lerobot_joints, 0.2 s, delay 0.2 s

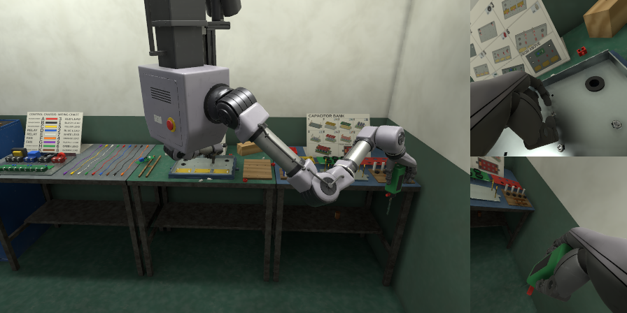R joints 20 43 94 35 -77 14, 554 -532 1063, 0 0 -100, 98 -21 0, 35, tips 16 21 124, 23 71 126, 5 71 126, -13 68 121, -32 65 109. L joints 12 17 65 -20 -57 69, 499 508 811, 3 3 -100, -49 -87 -4, 9, tips 16 -29 109, 22 -63 110, 5 -43 74, -11 -40 66, -27 -38 59. Torso joints 552. Base. Camera -552 -862 1599, 62 68 -40, 74 -68 -1
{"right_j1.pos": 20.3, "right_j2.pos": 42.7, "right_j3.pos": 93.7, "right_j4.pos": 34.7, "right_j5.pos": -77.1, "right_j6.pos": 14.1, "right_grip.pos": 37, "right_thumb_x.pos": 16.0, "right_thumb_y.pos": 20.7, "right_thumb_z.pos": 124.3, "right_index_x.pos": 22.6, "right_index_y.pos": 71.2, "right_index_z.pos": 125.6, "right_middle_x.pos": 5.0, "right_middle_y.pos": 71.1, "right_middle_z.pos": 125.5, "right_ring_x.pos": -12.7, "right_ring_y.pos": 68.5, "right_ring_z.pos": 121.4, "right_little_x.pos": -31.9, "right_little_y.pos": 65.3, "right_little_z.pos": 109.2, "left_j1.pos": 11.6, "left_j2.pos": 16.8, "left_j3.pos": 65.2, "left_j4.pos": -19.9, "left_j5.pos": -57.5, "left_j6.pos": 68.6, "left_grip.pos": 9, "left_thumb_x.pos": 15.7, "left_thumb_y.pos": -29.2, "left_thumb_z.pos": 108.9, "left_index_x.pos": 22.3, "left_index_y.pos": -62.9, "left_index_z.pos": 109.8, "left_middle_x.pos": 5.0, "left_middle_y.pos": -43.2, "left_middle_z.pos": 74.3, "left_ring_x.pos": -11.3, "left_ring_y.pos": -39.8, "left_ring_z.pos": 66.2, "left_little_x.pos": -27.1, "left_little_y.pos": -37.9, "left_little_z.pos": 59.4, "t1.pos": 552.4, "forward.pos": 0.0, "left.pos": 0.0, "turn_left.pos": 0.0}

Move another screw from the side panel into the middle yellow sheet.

{"right_j1.pos": 20.4, "right_j2.pos": 42.7, "right_j3.pos": 93.7, "right_j4.pos": 34.7, "right_j5.pos": -77.2, "right_j6.pos": 14.1, "right_grip.pos": 21, "right_thumb_x.pos": 20.0, "right_thumb_y.pos": 64.9, "right_thumb_z.pos": 106.3, "right_index_x.pos": 20.6, "right_index_y.pos": 45.8, "right_index_z.pos": 116.6, "right_middle_x.pos": 5.0, "right_middle_y.pos": 55.9, "right_middle_z.pos": 120.5, "right_ring_x.pos": -11.7, "right_ring_y.pos": 61.9, "right_ring_z.pos": 119.5, "right_little_x.pos": -32.1, "right_little_y.pos": 65.2, "right_little_z.pos": 109.2, "left_j1.pos": 11.9, "left_j2.pos": 16.5, "left_j3.pos": 63.6, "left_j4.pos": -20.5, "left_j5.pos": -56.1, "left_j6.pos": 69.2, "left_grip.pos": 9, "left_thumb_x.pos": 15.8, "left_thumb_y.pos": -29.3, "left_thumb_z.pos": 108.9, "left_index_x.pos": 22.4, "left_index_y.pos": -62.5, "left_index_z.pos": 109.7, "left_middle_x.pos": 5.0, "left_middle_y.pos": -43.2, "left_middle_z.pos": 74.5, "left_ring_x.pos": -11.3, "left_ring_y.pos": -39.8, "left_ring_z.pos": 66.3, "left_little_x.pos": -27.4, "left_little_y.pos": -38.0, "left_little_z.pos": 59.0, "t1.pos": 552.6, "forward.pos": -0.1, "left.pos": 0.0, "turn_left.pos": 0.0}
